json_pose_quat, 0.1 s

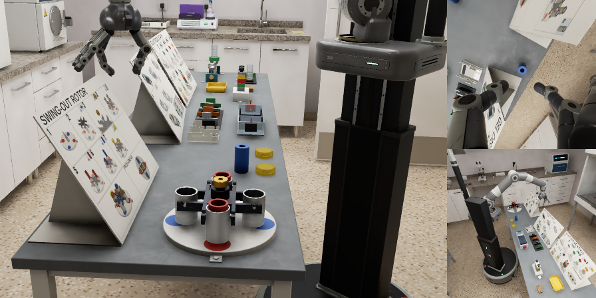R 533 -479 261, -1 0 -100, 89 -46 -1, 50, tips 0 -38 176, 30 124 157, 0 35 178, -30 124 157. Base. Camera 1376 660 519, -70 -63 -34, -67 74 2
{"arm": {"position": [0.533, -0.479, 0.261], "rotation": [0.003, -0.854, -0.521, 0.001], "gripper": 0.050, "thumb": [0.000, -0.038, 0.176], "index": [0.030, 0.124, 0.157], "middle": [0.000, 0.035, 0.178], "ring": [-0.030, 0.124, 0.157]}, "base": [0.000, 0.000, 0.000]}

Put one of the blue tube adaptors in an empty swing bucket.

{"arm": {"position": [0.525, -0.501, 0.224], "rotation": [-0.003, -0.851, -0.525, 0.000]}}
